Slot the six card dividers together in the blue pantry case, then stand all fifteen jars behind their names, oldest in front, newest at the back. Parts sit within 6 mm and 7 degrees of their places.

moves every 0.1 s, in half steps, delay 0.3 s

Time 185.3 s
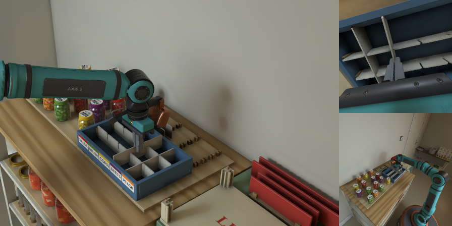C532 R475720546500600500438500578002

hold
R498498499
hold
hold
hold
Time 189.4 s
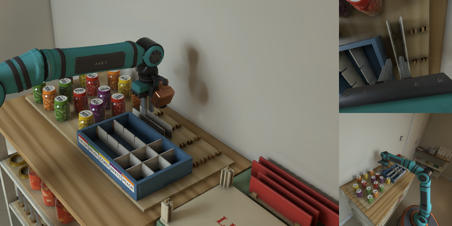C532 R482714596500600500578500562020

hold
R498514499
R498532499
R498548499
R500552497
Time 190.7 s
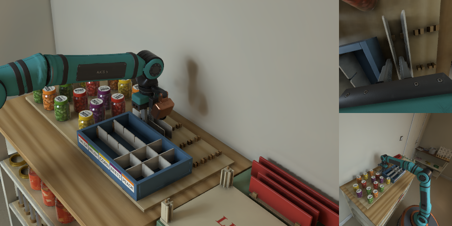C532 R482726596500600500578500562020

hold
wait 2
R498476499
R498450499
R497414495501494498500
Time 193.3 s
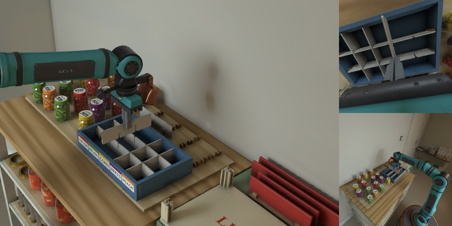C532 R466706559500600501439500579002

hold
hold
hold
R497496500
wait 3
R498508499
R498520499
R498530499
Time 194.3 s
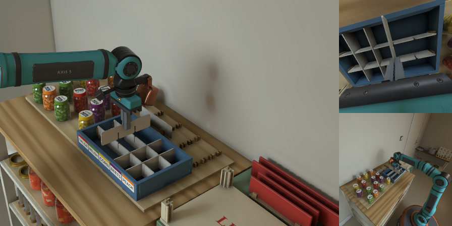C532 R465706559500600500438500578002

R498534499
R498540499
R498548499
R498552499
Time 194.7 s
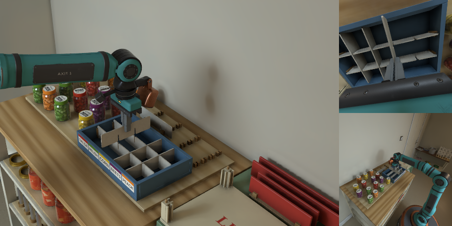C532 R465709559500600500438500578002

R498550499
R498540499
R498528499
hold
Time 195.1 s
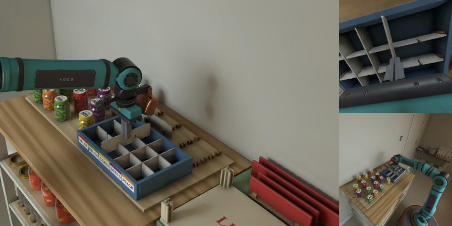C532 R465717559500600500438500578002

R498506499
hold
hold
R498500499500500500518
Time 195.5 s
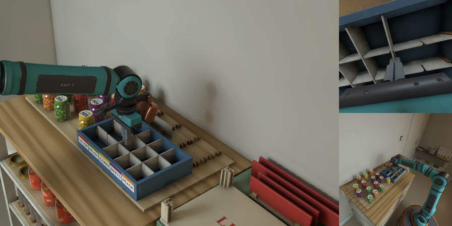C532 R465723559500600500438500578002

hold
hold
hold
hold
hold
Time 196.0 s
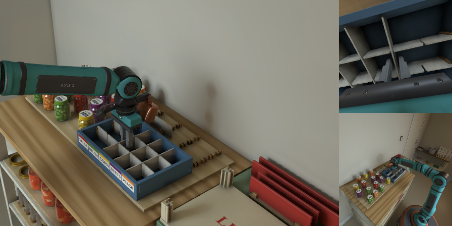C532 R465723559500600500438500578020

R498474499
R500448503500506500500
R507416513500526500500
R515402529500548500500
R526412549500570500500
R535436564500582500500
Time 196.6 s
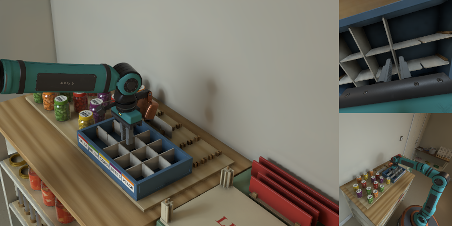C532 R465718559500600500439500580020

R541462576500590500500
R543480583500592500500
R544492585500592500500
R544498585500592500500
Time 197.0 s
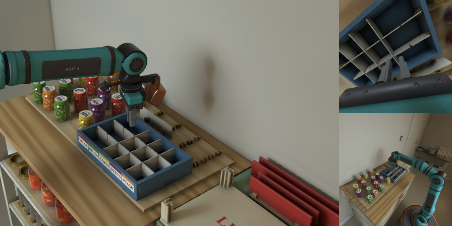C532 R470705567500600500473500596020

R545504584500590500500
R545510585500590500500
R547524586500590500500
R545536585500588500500
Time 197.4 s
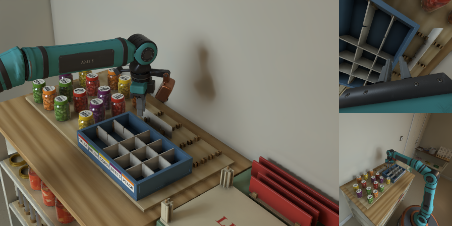C532 R477704581500600500525500597020

R539546575502568499500
R532546560502546499500
R519532535
hold
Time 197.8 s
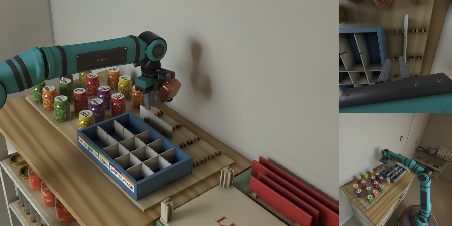C532 R485709595500600499568501573020

R502502504
hold
R498498499500500500500
hold
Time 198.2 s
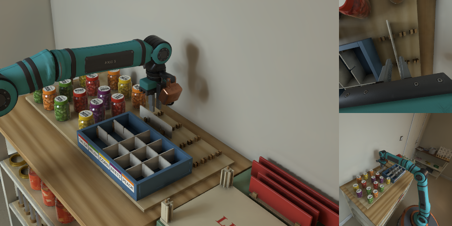C532 R488714602500600500578500562020

R500506497
R500524497
R500540497
R500552497
R500550497
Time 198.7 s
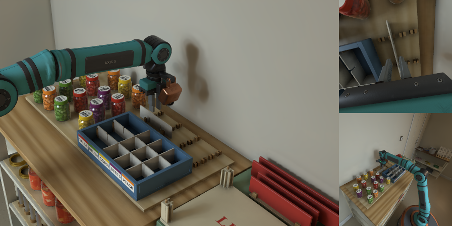C532 R488715602500600500578500562020

R498540499
R498526499
hold
hold
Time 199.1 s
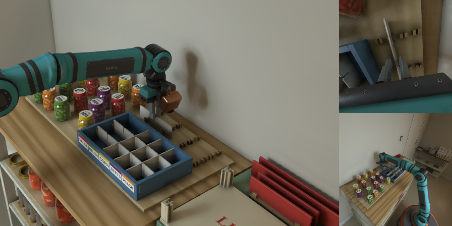C532 R488723602500600500578500562020

hold
R500498497500500500480
hold
hold
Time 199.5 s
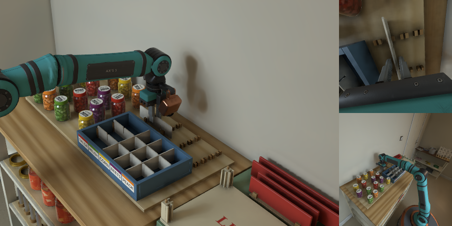C532 R488726602500600500578500562020

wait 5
R500498497
hold
hold
R500478497
R498452496500498500500
R490420490500486500500
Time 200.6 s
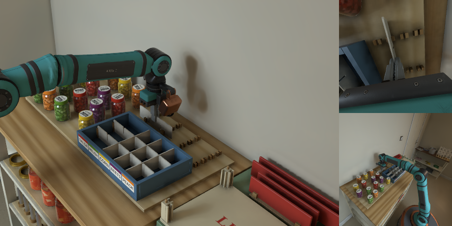C532 R488726602500600500578500562002

R481400482500470500500
R469408472500450500500
R460426464500434500500
R453448456500424500500
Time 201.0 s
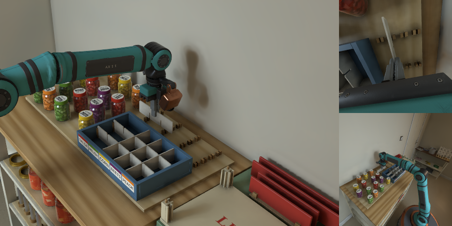C532 R488718601500600499576500565002

R447464452500422500500
R445474449500420500500
R442482448501420502500
R442488448501418502500
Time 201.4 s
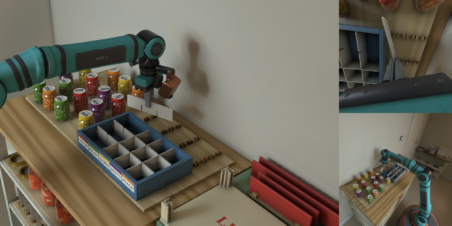C532 R482707596500600499547500588002

R442492447500418500500
R441494447500418500500
R441496447500418500500
R437498443500418500500
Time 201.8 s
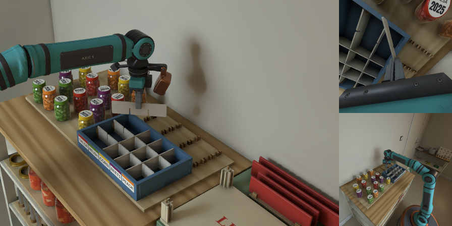C532 R473704587500600500504500600002

R437502442502422501500
R438508444502440501500
R446512451500460500500
R464512467500478500500
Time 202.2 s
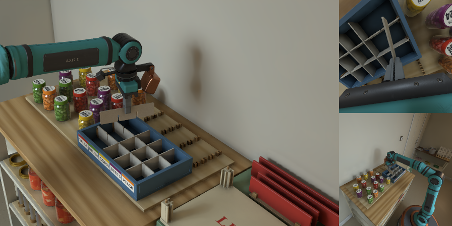C532 R463704579500600500458500591002

hold
hold
hold
hold
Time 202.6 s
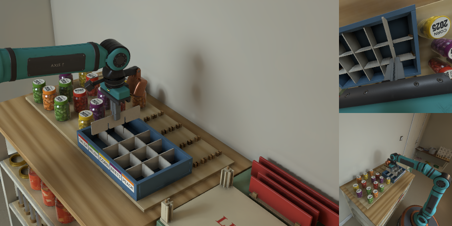C532 R455706572500600500439500579002

hold
R497508498
R497518498
R497528498
R500534497
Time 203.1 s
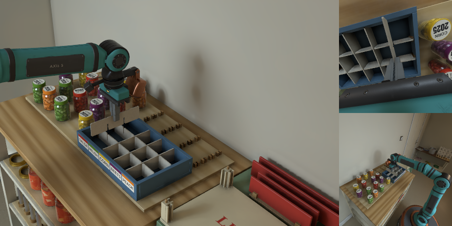C532 R455706572500600500438500578002

R500540497
R498548499
R498552499
R498550499
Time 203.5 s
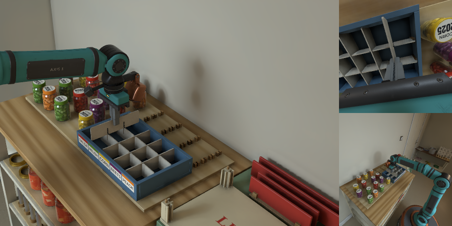C532 R455711571500600500438500578002

R498540499
R498530499
R498514499
hold
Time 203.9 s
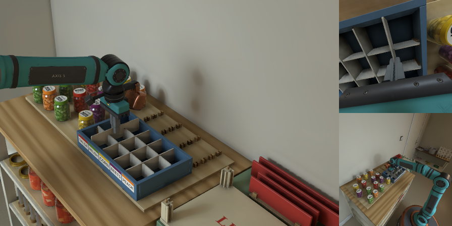C532 R455720571500600500438500578002

hold
R498500499500500500518
hold
hold
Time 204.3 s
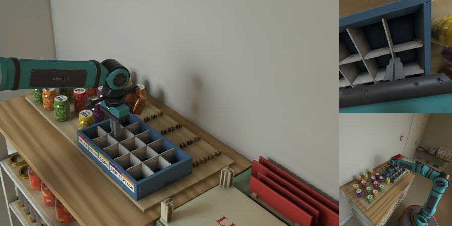C532 R455723572500600500438500578002

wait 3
R500476500500500500540
R498452509500502500540
R495430535500506500538
R491420567500514500500
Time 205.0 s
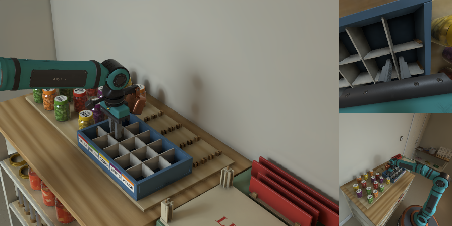C532 R455723572500600500438500578020

R488430597500524500500
R484446618500534500500
R483464630500540500500
R483476633500544500500
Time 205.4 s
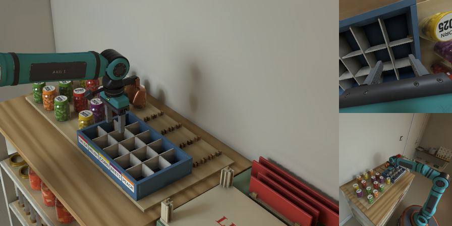C532 R454714576500600500440500580069

R483484636502546501500
R483490637502546501500
R484494637502546501500
R483496637500546500500
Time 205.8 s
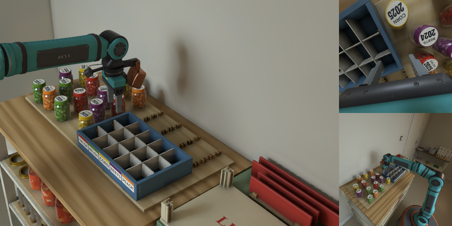C532 R452707596500600499458501591069

R484498636500546500500
R483498637502548500500
R484498637502548500500
R483498635502546500500
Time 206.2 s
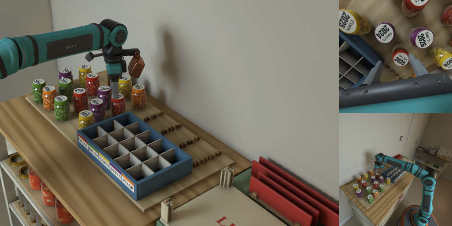C532 R450706619500600499483501599069

R485498637502546500500
R484498636500544500500
R484498636500538500500
R484498633500530500500
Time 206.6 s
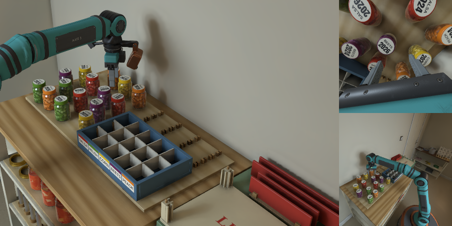C532 R447706642500600500510500599069

R486498615502520499500
R488498589
R492496552
R495496526
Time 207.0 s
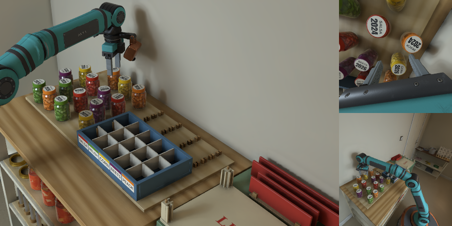C532 R445706664500600499532501595069

hold
hold
hold
hold
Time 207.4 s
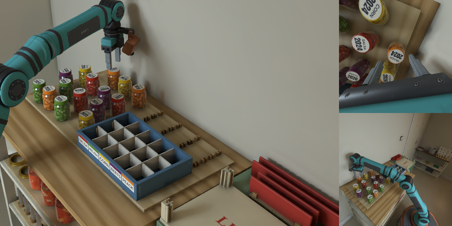C532 R444706676500600500537500593069

R499512496
R499526496
R499542496
R499546498
R499540498
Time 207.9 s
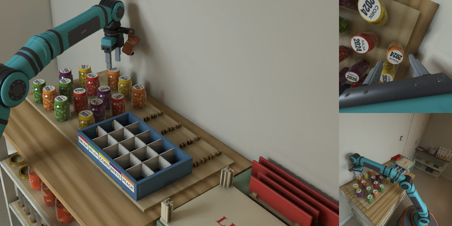C532 R444706676500600500536500593069

R499528498
hold
hold
R499500496
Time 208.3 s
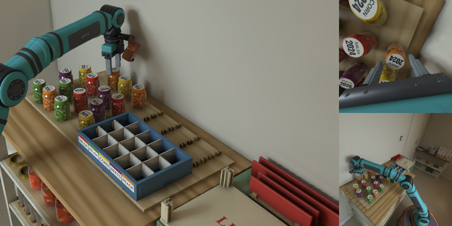C532 R444714676500600500536500593069

R499498496500500500460
R499498498500500500460
R497498499500500500460
R497498499500500500490
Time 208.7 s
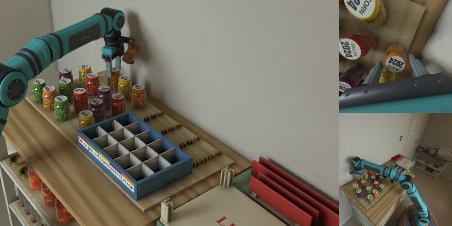C532 R444716676500600500536500593069

R497498499500500500490
R499498498500500500490
hold
hold
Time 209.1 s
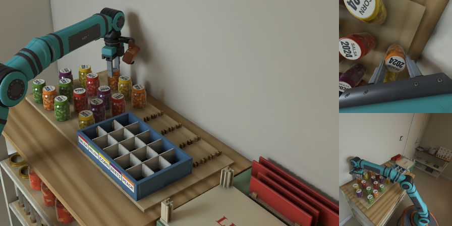C532 R444716676500600500536500593050

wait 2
R499474498
R499448498
R499408496
R499378492
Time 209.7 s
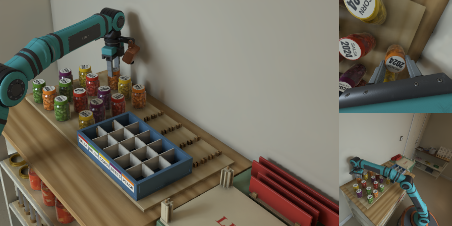C532 R444716676500600500536500593050

R503372469
R511384440
R519416405500498500500
R524448379
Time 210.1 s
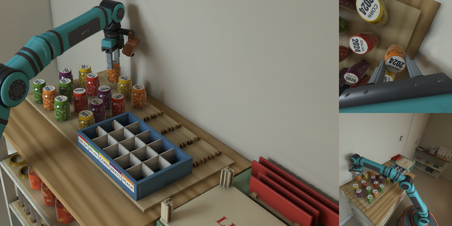C532 R444705676500600500536500593050

R527474365500496500500
R527488359500494500500
R527492357500492500500
R528494357500492500500
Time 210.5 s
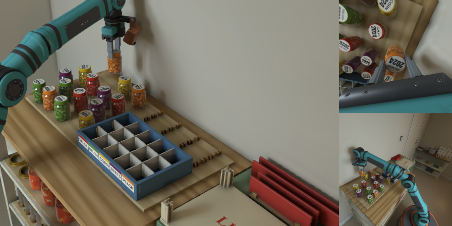C532 R446690664500600500536500593049

R528494357500492500500
R529494357500492500500
R528496356499492498500
R528496357499492498500
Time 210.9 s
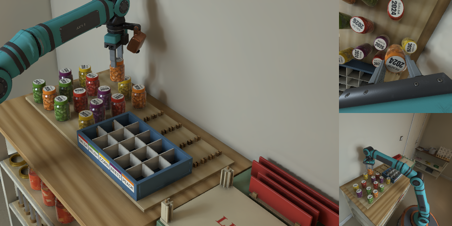C532 R451689642500600500532500595049

R527496356499492498500
R529494356500492500500
R529494357500492500500
R528494358500492500500
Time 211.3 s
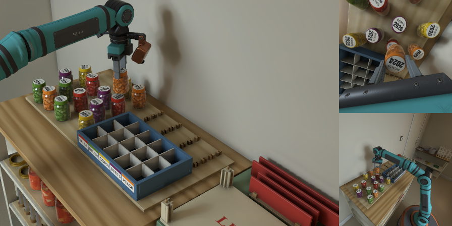C532 R456689619500600500528500596049

R528494359
R529494357500492498500
R530496355498492500500
R529496356498492500500
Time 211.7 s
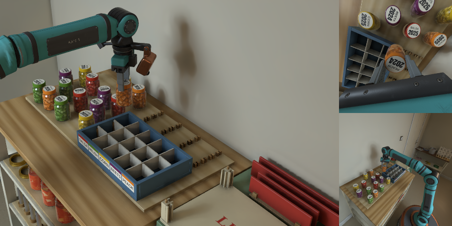C532 R461689596500600500524500597049

R529496357500492500500
R529496358500492498500
R528494356500492498500
R528494357498492498500
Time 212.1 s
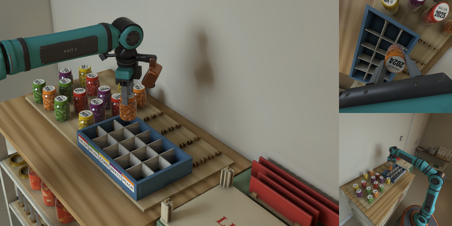C532 R466689573500600500519500598049

R528496358498494500500
R529502358498494500500
R529514361
R527524367500496500500
